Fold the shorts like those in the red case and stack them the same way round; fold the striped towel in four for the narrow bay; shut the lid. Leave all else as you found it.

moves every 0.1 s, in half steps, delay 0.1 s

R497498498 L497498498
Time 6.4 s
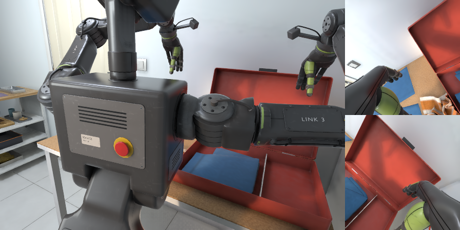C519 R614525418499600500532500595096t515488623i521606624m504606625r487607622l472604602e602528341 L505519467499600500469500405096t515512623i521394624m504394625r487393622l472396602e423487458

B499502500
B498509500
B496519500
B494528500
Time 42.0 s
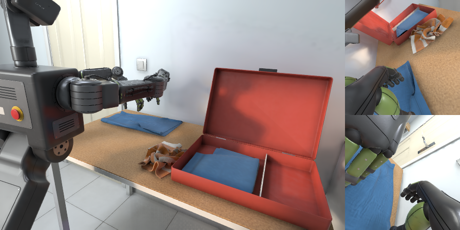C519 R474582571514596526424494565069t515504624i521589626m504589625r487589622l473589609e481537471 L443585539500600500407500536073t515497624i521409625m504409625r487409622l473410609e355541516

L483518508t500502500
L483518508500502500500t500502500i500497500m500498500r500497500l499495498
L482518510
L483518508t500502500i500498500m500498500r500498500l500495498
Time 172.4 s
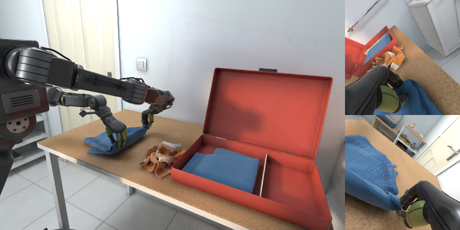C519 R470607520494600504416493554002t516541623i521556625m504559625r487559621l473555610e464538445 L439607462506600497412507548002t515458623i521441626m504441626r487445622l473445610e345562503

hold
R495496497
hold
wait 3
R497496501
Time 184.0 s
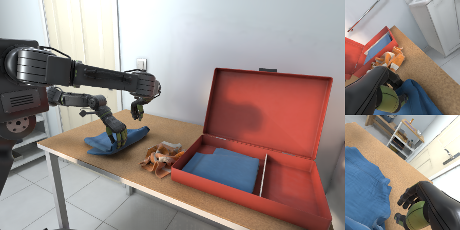C519 R456593521500600506419496558017t515531624i521563625m504563625r487563621l472565609e474528434 L439607462506600497412507548002t515458623i521441626m504441625r487445622l473445610e345561503

R502474475l500501500
R498482484500498500500
hold
R498496499
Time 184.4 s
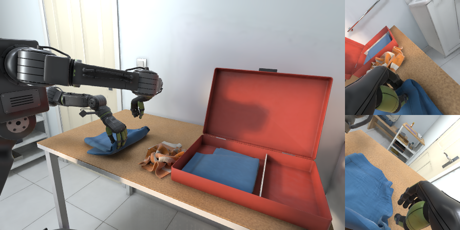C519 R458588516499600506418496557019t515530624i521564625m504565625r487565621l472567609e476526429 L439607462506600497412507548002t515458623i521441626m504441625r487445622l473445610e345561503

hold
hold
hold
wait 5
L499498497504500505500
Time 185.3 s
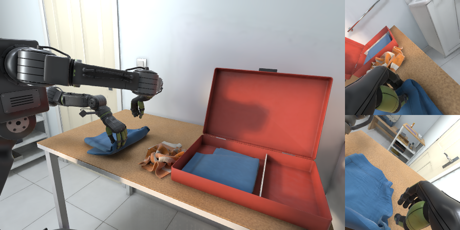C519 R458588516499600505418496557019t515530624i521564625m504565625r487565621l472567609e476526429 L439607462506600497412507548002t515458623i521441626m504441625r487445622l473445610e345561503

L502502497506498509500e528476501
L505504496509498515500e539464502
L506506494511498519500
L507508493512498522500
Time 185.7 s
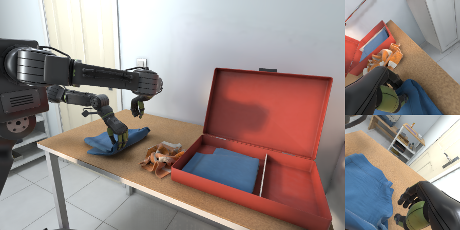C519 R458588516499600505418496557019t515530624i521564625m504565625r487565621l472567609e476526429 L440608461497600502412496547002t515458623i521441626m504441625r487446622l473445610e350557503

L505508492512498522500
L506506494513498520500
L506508494513498520500
L503506495510498518500
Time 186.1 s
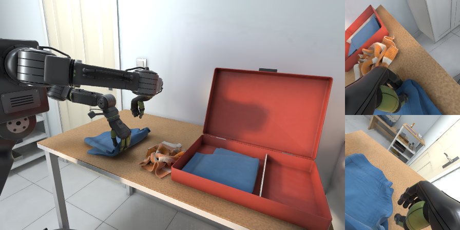C519 R458588516499600505418496557019t515530624i521564625m504565625r487565621l472567609e476526429 L441610461481597511413478545002t515458623i521441626m504441625r487446622l473445610e359553498

L501504496507498512500
Lt502485494i500511496m501504498r500499499l499496500
L498498499502500501500t501504500i500498499m500495500r500490500l499492500
Lt500517502i500490500m500489500r500484500l498485500
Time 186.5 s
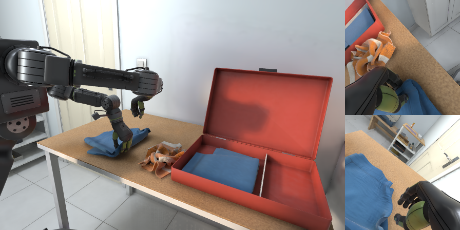C519 R458588516499600505418496557019t515530624i521564625m504565625r487565621l472567609e476526430 L441611460473595515415469543003t515459623i521441626m504440626r487444622l472443610e365550493

Lt500519502i500489500m500489500r500488499l501490500
Lt500516501i500491500r500492499l501492500
Lt500506500i500497500m500498500r500498500l501495499
Lt500501500
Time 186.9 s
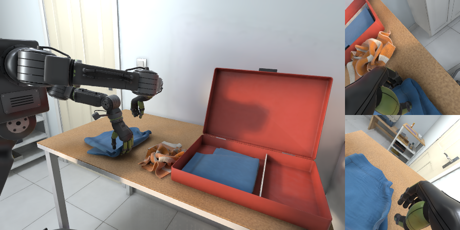C519 R458588516499600505418496556019t515530624i521564625m504565625r487565621l472567609e476526430 L442611460473595515415469543033t515477625i521430625m504429626r487429621l473430610e365550493

Lt500499500
L502494497498500496500
L509488494495500490500
L517480489490500482500
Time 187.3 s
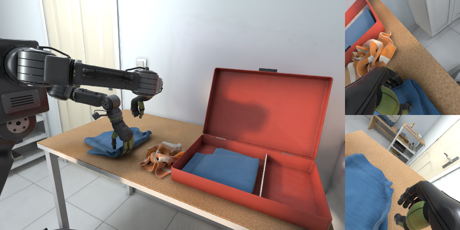C519 R458588516499600505418496557019t515530624i521564625m504565625r487565621l472567609e476526430 L442611460475596514414471543032t515477624i521430625m504429625r487429622l473427609e365550493

L519470489488500478500
L518458488488500475500
L515446491488500475500e483496522
L509436494489500481500e489476531
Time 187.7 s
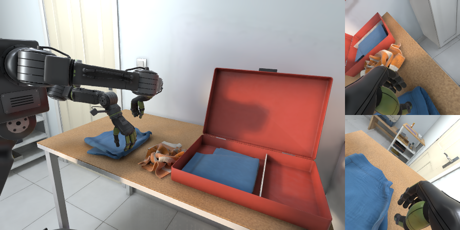C519 R458588516499600505418496557019t515530624i521564625m504565625r487565621l472567609e476526430 L447604457491599505411489545032t515477624i521430625m504429625r487429622l473427609e362552496

L502434497493500486500e495466533
L499458497495500492500e499474521
hold
L497498498
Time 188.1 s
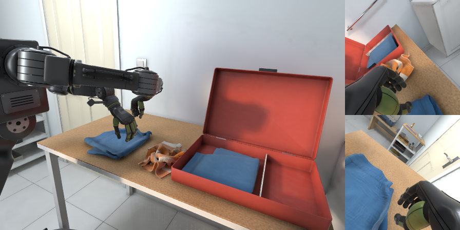C519 R458588516499600505418496557019t515530624i521564625m504565625r487565621l472567609e476526430 L449593456500600500411500545032t515477624i521430625m504429625r487429622l473427609e360547502

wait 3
L496498499
hold
hold
L497496501
hold
hold
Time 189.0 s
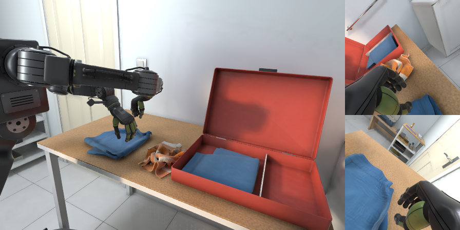C519 R458588516499600505418496557019t515530624i521564625m504565625r487565621l472567609e476526430 L449594456500600500411500545032t515477624i521430625m504429625r487429622l473427609e360546502

L484486506500496500500
R496494499 L469472515500494500500
R493490500 L452456526500490500500e468474546
R491488499 L440448533500488500500e458458556
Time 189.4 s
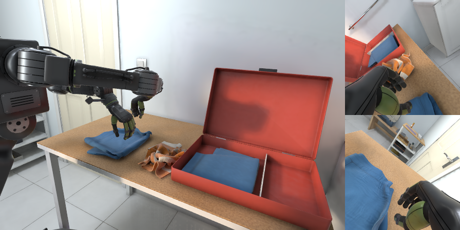C519 R458588516498600505418496557019t515530624i521564625m504565625r487565621l472567609e476526430 L446591458500600500410499543032t515477624i521430625m504429625r487429622l473427609e357546505

R489490498 L432448539500488500500e449462555
R488490500 L430452541500488500500e444474549
R487490498 L429456539500488500500
R485490497 L428460541499488502500
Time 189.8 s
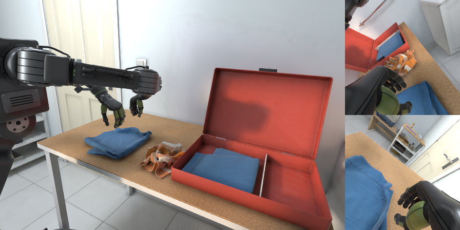C519 R456586516499600505418496556019t515530624i521564625m504565625r487565621l472567609e477525429 L432580466500600500406500535032t515477624i521430625m504429625r487429622l473427609e346538517

R484490499 L426464544499488502500
R481492500t500498500i500502500m500502500r500502500l500502500 L426470544500488500500e426496528
R481492500 L427476543500490500500e426502521
R482494498498500499500t500495500i500505500m500504500r500504500l500504500 L430480541498490499500
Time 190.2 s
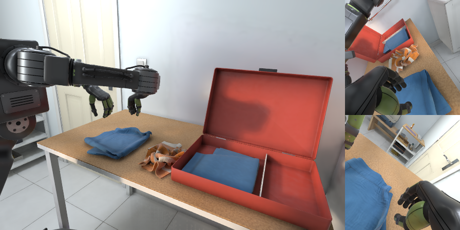C519 R453584516499600505418496557020t515529624i521564625m504565625r487565621l473567609e477524429 L417573476500600500403500526032t515477624i521430625m504429625r487429622l473427609e330536525

R482494498 L434482538498490499500
R478494497497498501500t500494500i500505500m500505500r500505500l500505500 L434484538498488499500
R474494495 L432484542497488498500
R470494495498498499500t500495500i500505500m500505500r500505500l500506500 L431486543497490498500
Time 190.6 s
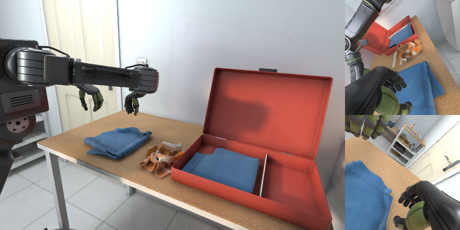C519 R450584516499600504418497557029t515525624i521569625m504569625r487569621l473571609e477524430 L404570483502600499402502519032t515477624i521430625m504429625r487429622l473427609e313536528

R467494495 L428486544499490497500
R466494494498498499500t500495500i500506500m500505500r500505500l500505500e498488506 L427486546499488497500
R464494493 L427488546497488498500
R461494494498498499500t500494500i500505500m500505500r500505500l500505500 L423490548497490498500
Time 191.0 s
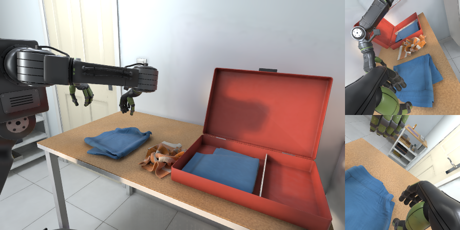C519 R443583515499600503417498555041t515519624i521575625m504575625r487575621l473578609e477522430 L387566494504600498401505509032t515477624i521430625m504429625r487429622l473427609e292534527

R459494493498498499500m500504500 L423492548497490498500
R459494493t500495500i500505500m500505500r500505500l500505500 L422492550499490497500
R461496491497500501500t500496500r500504500 L422492550499490497500
R461496491t500496500i499504500m500504500r501504500l500503500 L424494546498490499500
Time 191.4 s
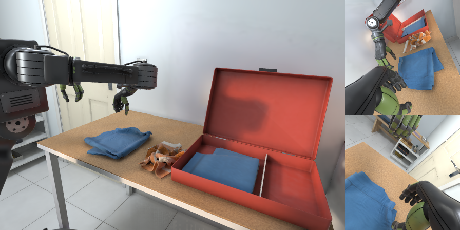C519 R434582514500600502416499554052t515513624i522580625m504581625r487581621l472583609e476521432 L371565505507600496400507501032t515477624i521430625m504429625r487429622l473427609e269529520

R467496493498498499500l500502500 L439496539498490499500
R477496495i500501500 L455498528498494499500
R489496495r500501500 L478498515
R498498496
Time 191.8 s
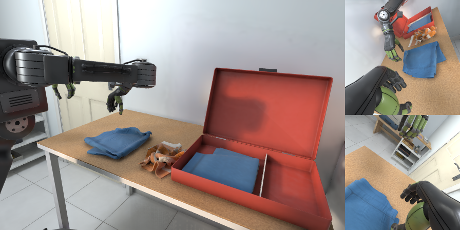C519 R427581512500600500416500554060t515510624i521584625m504584625r488584621l472587609e475520434 L358564513509599495401509494032t515477624i521430625m504429625r487429622l473427609e254523510

hold
hold
L499498497
hold
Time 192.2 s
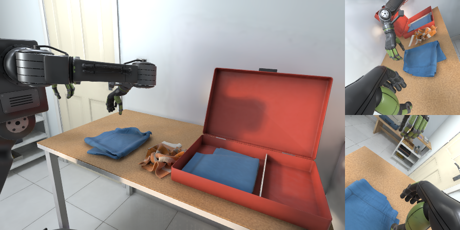C519 R427582512500600500416500554060t515509624i521584625m504584625r488585621l472587609e475520434 L357564514509599495401509494032t515477624i521430625m504429625r487429622l473427609e254523509

hold
R502498497
hold
hold
hold
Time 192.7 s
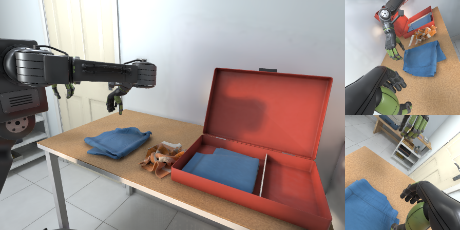C519 R427581512500600500416500554060t515509624i521584625m504584625r488585621l472587609e475520433 L357564514509599495401509494032t515477624i521430625m504429625r487429622l473427609e254523509

R508500495 L516504487502502501500t500501500i500499500m500499500r500499500
R518502490502500501500t500501500m500499500r500499500l500499500 L533510476501506503500t500502500i500498500m500498500r500497500l500498500e538510530
R530506486 L552516465502510504500e556522542
R538508482501500503500t501502500i500499500 L566520457504514505500t500503500i500497500m500497500r500497500l500497500e578532549
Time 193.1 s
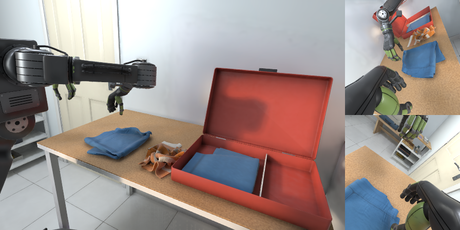C519 R429582512500600500416500554060t515510624i521584625m504584625r488585621l472587609e476521432 L360565512508600495400508497034t515478624i521429625m504428625r487428622l473426609e257524512

R539510480501500503500t500501500 L573524450502516504500
R539510480t500502500r500499500l500499500 L574524453502514504500t500504500i500496500m500497500r500497500l500497500
R538512482502500501500t500500501i500499500m500499500 L569526452504514505500
R535512482t500501500m501500500 L569526452504516505500t500504500i500497500m500497500r500497500l500496500
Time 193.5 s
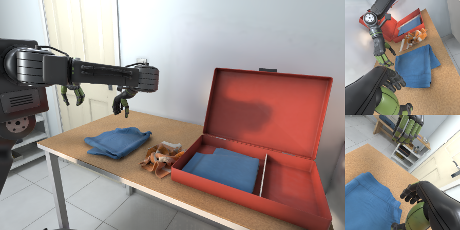C519 R437584508498600501416498554057t515511624i521583625m504584625r488584621l473586609e478523426 L375571503504600496400504507040t515481624i521425625m504425626r487425622l473423609e275532522

R534512484502500501500m500499500e505506482 L569526452504516505500i500498500
R534514484502500501500r500499500l500499500e505502482 L569528452504516505500t500503500i500497500m500496500r500496500l500496500
R533516486501500503500i500499500m500499500 L568528454504516505500r500497500
R533516486501500503500t500501500 L569528452502516504500t500503500i500497500m500497500r500497500l500497500
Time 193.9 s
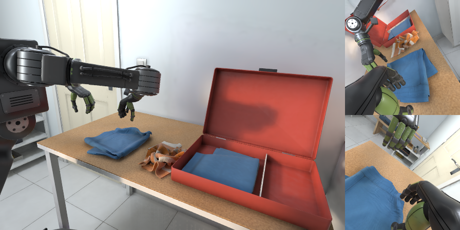C519 R445588505497600502416497554056t515512624i521583625m504583625r488583621l473585610e479524422 L390577493499600499402499519048t515485624i521422625m504422626r487422622l473419609e297538527

R530514486i500499500m500499500 L568530454502516504500
R529516485502500501500 L567532453502514504500
R528516487 L567532453503512502500
R528518487502500501500 L565532456502510501500
